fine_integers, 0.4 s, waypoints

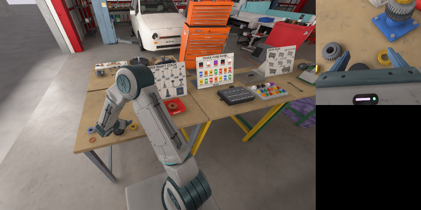R 565 175 79, 66 -39 -64, -51 -86 0, 92. Camera 1 124 723, 68 -24 -69, -33 -95 0
56487,17489,7899,25658,-7089,11928,9228

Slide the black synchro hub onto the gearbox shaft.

54658,22602,5377,26158,-6207,12037,9228
